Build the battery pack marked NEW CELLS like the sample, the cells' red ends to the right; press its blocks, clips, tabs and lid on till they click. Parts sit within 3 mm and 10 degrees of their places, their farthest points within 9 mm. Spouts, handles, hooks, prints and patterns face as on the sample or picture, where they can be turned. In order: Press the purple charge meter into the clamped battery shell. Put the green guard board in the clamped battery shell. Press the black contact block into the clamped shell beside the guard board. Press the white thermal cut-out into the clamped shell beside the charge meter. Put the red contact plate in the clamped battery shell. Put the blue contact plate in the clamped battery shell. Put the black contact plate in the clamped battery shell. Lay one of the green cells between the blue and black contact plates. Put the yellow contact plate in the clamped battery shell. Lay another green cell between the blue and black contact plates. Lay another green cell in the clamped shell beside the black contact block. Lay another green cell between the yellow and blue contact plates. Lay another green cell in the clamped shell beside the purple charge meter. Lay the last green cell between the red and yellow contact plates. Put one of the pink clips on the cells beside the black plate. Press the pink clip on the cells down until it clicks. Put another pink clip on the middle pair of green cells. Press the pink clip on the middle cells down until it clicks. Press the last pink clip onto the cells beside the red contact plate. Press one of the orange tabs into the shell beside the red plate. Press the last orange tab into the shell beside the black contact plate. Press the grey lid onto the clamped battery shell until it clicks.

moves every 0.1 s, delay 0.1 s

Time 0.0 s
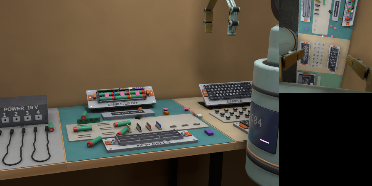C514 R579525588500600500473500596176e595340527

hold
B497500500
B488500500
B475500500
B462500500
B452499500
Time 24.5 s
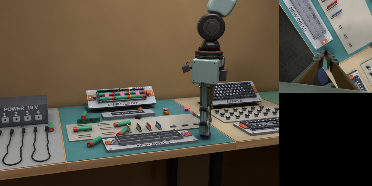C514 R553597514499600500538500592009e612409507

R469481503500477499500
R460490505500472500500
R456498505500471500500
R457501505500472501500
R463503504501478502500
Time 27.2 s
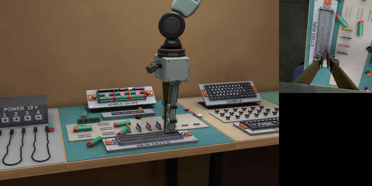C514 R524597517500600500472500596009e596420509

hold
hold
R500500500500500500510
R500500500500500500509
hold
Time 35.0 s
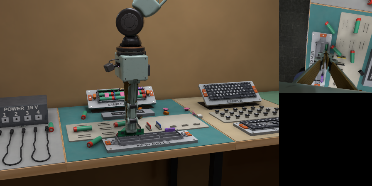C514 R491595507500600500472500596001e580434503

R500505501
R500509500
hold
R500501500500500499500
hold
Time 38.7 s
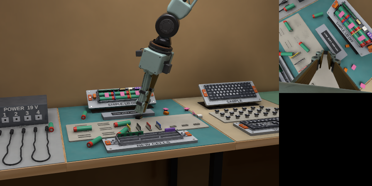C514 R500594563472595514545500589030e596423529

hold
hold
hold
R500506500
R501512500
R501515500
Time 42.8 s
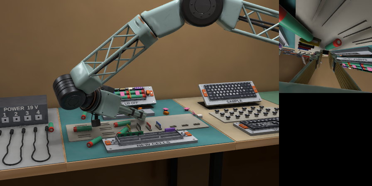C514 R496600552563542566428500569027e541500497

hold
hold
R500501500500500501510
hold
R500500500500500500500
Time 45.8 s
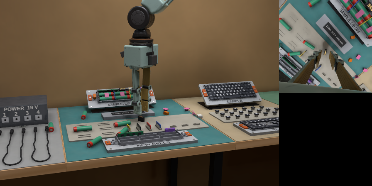C514 R500592556500600500564500577037e587432530

R500504500500507500500
R500503500500502500500
hold
R500499500500500500500
hold
hold
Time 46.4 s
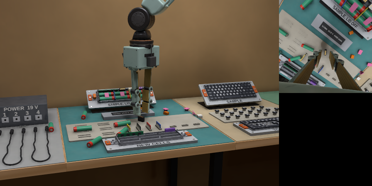C514 R500593556500600500569500572037e586432530

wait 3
R500506499500500500485
R499512499
R499515499
R500512500
R500507500
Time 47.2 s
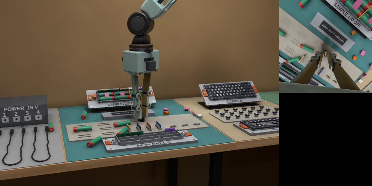C514 R499598556500600500569500572022e584435531

hold
hold
hold
R501500500500500500478
hold
R500500500
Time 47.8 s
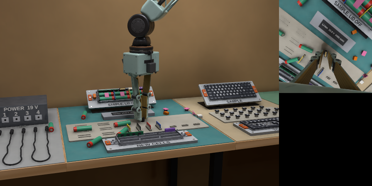C514 R500599556500600500569500572020e584435531

hold
hold
hold
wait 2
R500494500
R500487497500498500500
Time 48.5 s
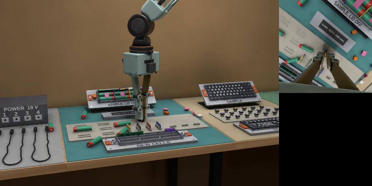C514 R499598556500600500570500572009e584435531

R502479487500490500500
R504476475500482500500
R505480464501474499500
R506489457500469499500
R506496454500467499500
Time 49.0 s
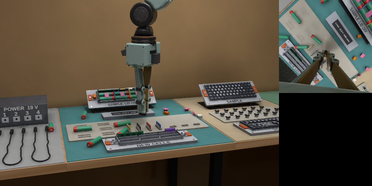C514 R502589541499600501539499592009e590427521

R507498455499466499500
R506500455499467499500
R506502456498469499500
R506503460498475499500
R505505467499482500500
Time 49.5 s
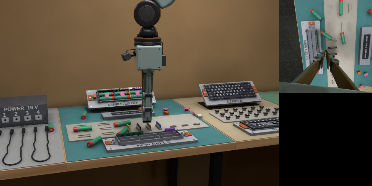C514 R505589516500600501479499598009e591424508

R503507478499489500500
R502507489
R501505497498499500500
hold
hold
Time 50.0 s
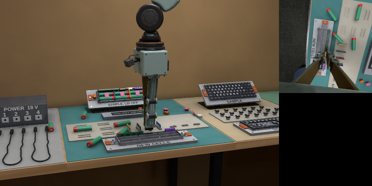C514 R506591512500600500472500596009e591424505

hold
hold
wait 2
R500502500
R500504499
R500506499
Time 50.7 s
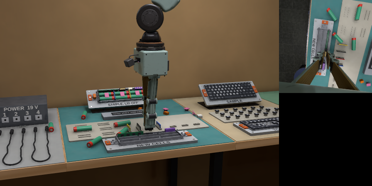C514 R506592512500600500472500596009e590425505

R500506500
R500507500
R500507500
R500505501
R499502502
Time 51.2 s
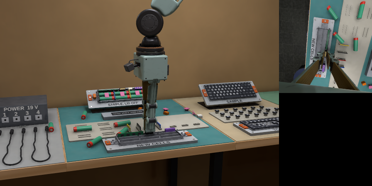C514 R506596512500600500472500596009e588426506

R499506501
R500511500
R500510500501500500500
R500505500
R500503500
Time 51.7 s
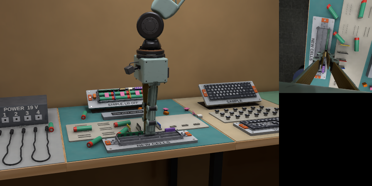C514 R506597512500600500472500596009e587427506

R500500500
hold
hold
R500500500500500500510
R500500500500500500509
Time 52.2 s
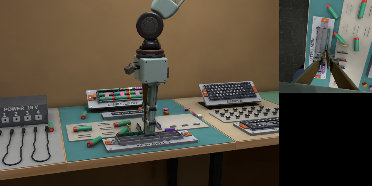C514 R506597512500600500472500596015e588427506

hold
hold
hold
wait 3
R500493500500500500510
R502486503
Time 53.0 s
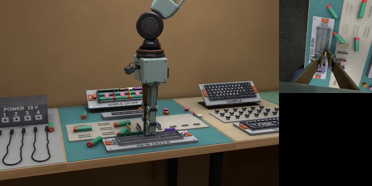C514 R506597512500600500472500596019e588427506

R513482514
R526484527500501499500
R537489538
R541495543500502500500
R543499545
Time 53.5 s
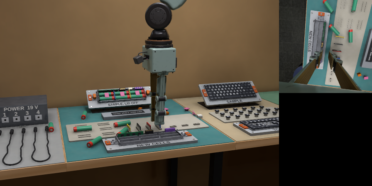C514 R518590524499600500473500596029e599418514

R543500544500502499500
R543500544501502498500
R544500545501503498500
R543500544
R543500545501502498500
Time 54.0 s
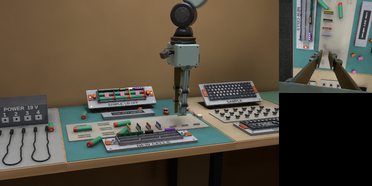C514 R541590548499600499478501597029e612412527

R542502544502502498500
R541504543502502498500
R535508536
R527513528501501498500
R515515516
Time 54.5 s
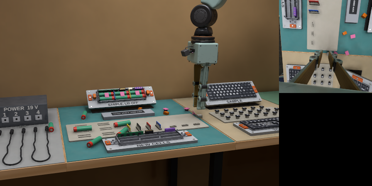C514 R561592570499600499480501598029e620410540

R507513507
R501507501502500499500
hold
hold
hold
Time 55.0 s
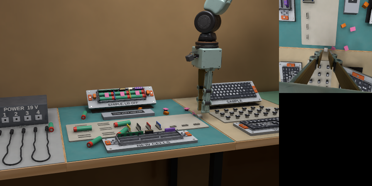C514 R564596572500600500481500598029e619412541

hold
hold
hold
R500506500
R500512500
R500515500500499500500
